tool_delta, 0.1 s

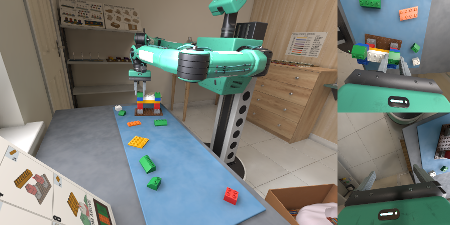R -176 209 1138, -1 100 1, 24 1 -97, 110. L -140 270 853, 0 100 0, -99 0 -16, 30. Base. Camera 401, 3 40 91, 100 -6 0

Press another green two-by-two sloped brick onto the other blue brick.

R499500500500500500500 L501500511500500500488 B500500500
